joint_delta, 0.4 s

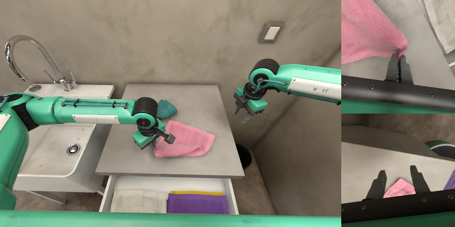R joints 99 57 -106 113 -89 81 -54, 532 -284 998, 0 0 -100, -94 -34 0, 46. L joints 75 33 -90 124 75 -90 -44, 422 80 932, 0 0 -100, -71 71 0, 3. Torso joints 675. Base. Camera 134 0 1463, 66 1 -75, 2 -100 0

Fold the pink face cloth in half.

R499497501501500500504500 L501509499503500502484499 B500500500
